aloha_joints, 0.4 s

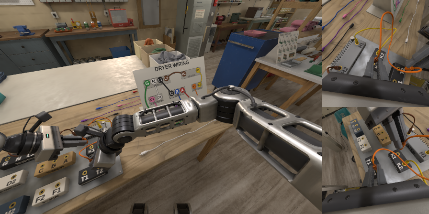R joints 75 -4 -100 99 71 -41 4, 254 234 900, -13 66 -74, 98 20 0, 10. L joints 104 108 -127 128 98 -39 -40, 326 314 899, 43 -49 -76, -75 -66 0, 11. Torso joints 420. Base. Head 0 45. Camera 121 0 1296, 71 0 -71, 0 -100 0
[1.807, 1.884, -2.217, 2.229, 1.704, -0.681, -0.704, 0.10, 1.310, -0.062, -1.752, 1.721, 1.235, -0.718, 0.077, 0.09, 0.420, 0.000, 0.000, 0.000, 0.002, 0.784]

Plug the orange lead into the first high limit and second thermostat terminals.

[1.693, 1.837, -2.231, 2.191, 1.753, -0.532, -0.787, 0.00, 1.270, -0.064, -1.787, 1.691, 1.201, -0.687, 0.066, 0.00, 0.420, 0.000, 0.000, 0.000, 0.001, 0.785]
